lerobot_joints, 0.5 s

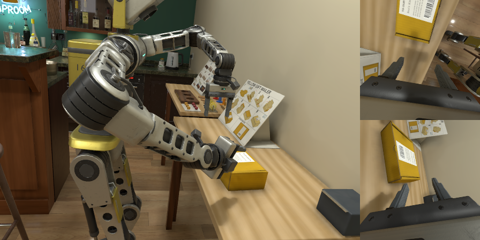R joints 50 84 -88 116 -135 -14 122, 430 -242 142, 68 66 -32, 37 7 93, 60. L joints 108 22 -111 101 104 -73 -5, 416 55 193, 0 0 -100, -98 -20 0, 80. Torso joints 464. Base. Camera 200 -931 480, 7 95 -32, 99 -4 11
{"right_j1.pos": 50.2, "right_j2.pos": 84.1, "right_j3.pos": -88.4, "right_j4.pos": 116.4, "right_j5.pos": -135.1, "right_j6.pos": -13.9, "right_j7.pos": 121.9, "right_grip.pos": 55, "left_j1.pos": 107.9, "left_j2.pos": 22.1, "left_j3.pos": -110.9, "left_j4.pos": 101.3, "left_j5.pos": 104.1, "left_j6.pos": -73.5, "left_j7.pos": -4.5, "left_grip.pos": 73, "t1.pos": 464.0, "forward.pos": 0.0, "left.pos": 0.0, "turn_left.pos": 0.0}

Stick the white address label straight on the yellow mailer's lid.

{"done": true}
